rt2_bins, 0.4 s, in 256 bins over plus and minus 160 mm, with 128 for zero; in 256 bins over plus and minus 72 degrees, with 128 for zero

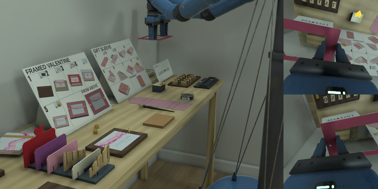R 708 -212 1073, 1 0 -100, -24 97 0, 35. L 665 -43 1073, 0 0 -100, -24 97 0, 35. Base. Camera -673 1711 1371, 60 -75 -28, -78 -63 0

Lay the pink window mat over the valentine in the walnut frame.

0 128 128 128 128 128 128 169 128 128 128 128 128 128 169 89 134 128
